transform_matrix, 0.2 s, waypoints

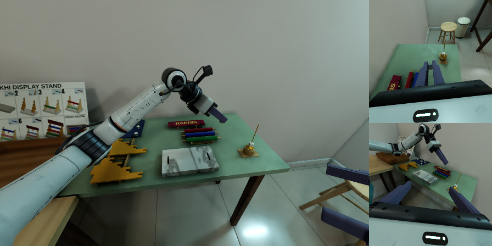R 359 -232 184, 51 80 -33, 84 -55 -4, 128. L 620 -21 170, 42 -63 -65, -83 -56 0, 14. Base. Head 14 33. Camera 156 22 431, 81 20 -54, 24 -97 0
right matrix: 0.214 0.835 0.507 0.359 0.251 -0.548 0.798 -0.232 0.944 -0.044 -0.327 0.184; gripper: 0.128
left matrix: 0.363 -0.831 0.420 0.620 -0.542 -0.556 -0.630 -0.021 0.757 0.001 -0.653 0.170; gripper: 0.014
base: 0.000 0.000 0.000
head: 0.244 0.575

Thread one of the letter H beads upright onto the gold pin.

right matrix: 0.214 0.835 0.506 0.359 0.250 -0.548 0.798 -0.233 0.944 -0.044 -0.326 0.184
left matrix: 0.320 -0.872 0.370 0.623 -0.569 -0.489 -0.661 -0.074 0.757 0.001 -0.653 0.182; gripper: 0.008
head: 0.243 0.574
